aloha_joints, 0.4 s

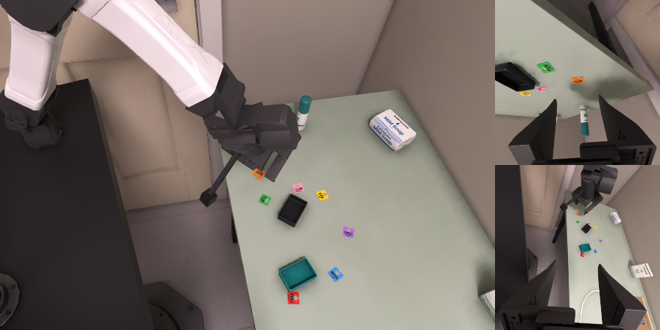R joints -28 -42 149 60 42 79, 241 -221 230, 48 58 -65, 87 -32 36, 75. L joints 34 31 107 21 122 57, 446 112 50, 54 27 -79, -48 88 -3, 75. Camera 247 -247 663, 24 50 -83, 92 -38 3
[0.591, 0.547, 1.874, 0.363, 2.130, 1.000, 1.00, -0.490, -0.737, 2.592, 1.054, 0.737, 1.380, 1.00]

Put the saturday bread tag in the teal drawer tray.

[0.591, 0.557, 1.869, 0.354, 2.130, 0.999, 1.00, -0.490, -0.737, 2.592, 1.054, 0.737, 1.380, 1.00]
